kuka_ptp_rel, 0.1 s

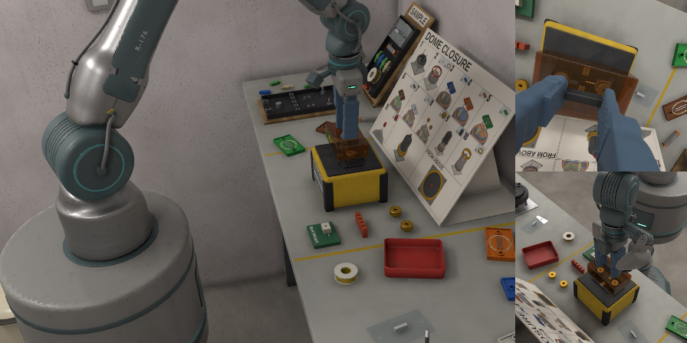R joints -11 32 102 8 44 19, 572 130 162, 1 10 -100, 22 97 10, 39. Torso joints 252. Camera 40 -938 806, 24 81 -53, 93 -35 -10

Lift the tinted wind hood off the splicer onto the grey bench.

PTP_REL {A1 -1.65, A2 -1.84, A3 2.56, A4 0.01, A5 -0.86, A6 1.56}
GRIP(29.0)
